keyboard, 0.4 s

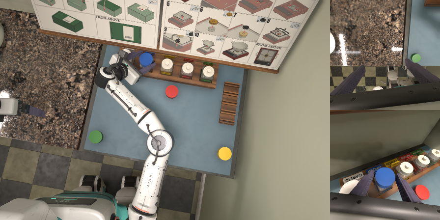R -73 1029 375, 51 69 51, 71 0 -71, 69. L -501 880 120, 0 100 0, 100 0 -2, 128. Base. Camera 1158, 1 99 15, 100 -1 0

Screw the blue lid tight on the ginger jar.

R> a1 f1 q30
